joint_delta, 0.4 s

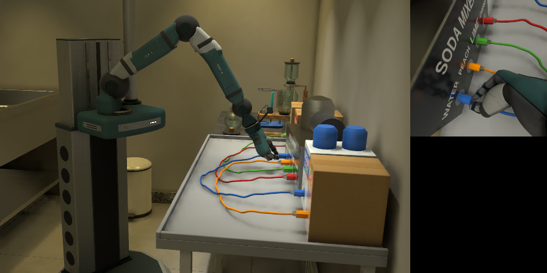R joints -39 45 104 1 116, 528 406 53, 14 81 -57, 45 -57 -69, 0, tips 15 36 124, 18 57 126, 6 44 63. Torso joints 593. Base. Camera 1432 -1040 540, -64 73 -24, 75 66 2

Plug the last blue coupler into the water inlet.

R514455547498496529t500478500i497523499m500499510 B500500500
